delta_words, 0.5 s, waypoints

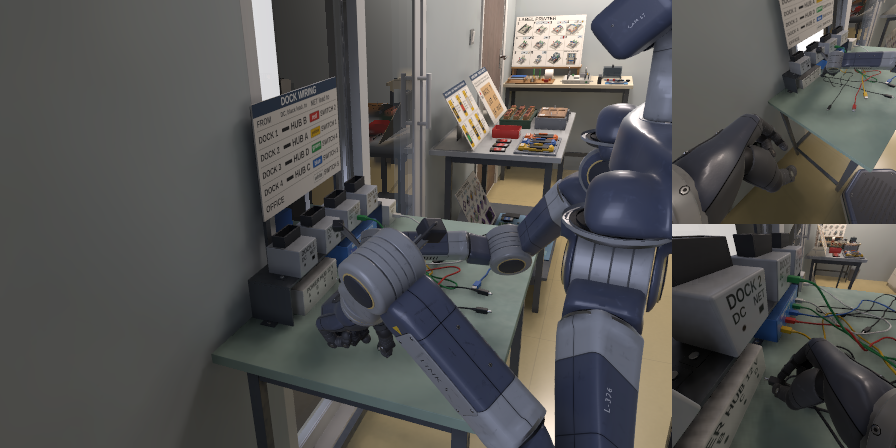R -8 681 1277, -51 82 25, 44 0 90, 1, tips 17 35 124, 16 56 126, 6 45 63, -10 43 56, -22 42 51. L 29 441 638, 29 93 24, 64 0 -77, 14, tips 15 -26 124, 16 -68 126, 6 -43 74, -10 -41 66, -21 -39 59. Base. Camera 714, -2 38 92, 100 6 0

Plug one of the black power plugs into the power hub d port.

R left 2 down 1 away 1 tipaway 0 close 1t501514496i503486495m500500500r500500500l500500500 L right 0t500500500i500500500m500500500r500500500l500500500 B500500500
